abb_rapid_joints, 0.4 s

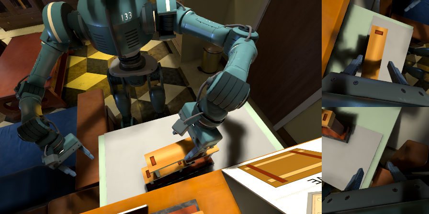R joints 47 39 -45 96 -120 80 -6, 545 -176 141, 32 31 -90, 71 -71 1, 70. L joints 88 44 -74 80 -80 86 -38, 558 204 293, 11 -37 -92, -96 -27 0, 72. Torso joints 442. Base. Camera 710 155 705, -57 -1 -82, 8 99 -7
T_ROB_R: MoveAbsJ [46.9,38.6,-44.6,95.9,-119.7,79.9,-5.6], vmax, fine, tool0;
T_ROB_R: g_MoveTo 69.8;
T_ROB_L: MoveAbsJ [87.9,44.3,-74.2,79.8,-79.7,85.8,-38.3], vmax, fine, tool0;
T_ROB_L: g_MoveTo 72.5;
Set_torso [442.0];
Set_base [0.0,0.0,0.0];

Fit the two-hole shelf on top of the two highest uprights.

T_ROB_R: MoveAbsJ [47.3,38.6,-44.5,96.0,-119.5,80.3,-5.5], vmax, fine, tool0;
T_ROB_L: MoveAbsJ [92.8,53.1,-74.0,91.4,-74.8,89.3,-33.4], vmax, fine, tool0;
T_ROB_L: g_MoveTo 90.5;
Set_torso [438.3];
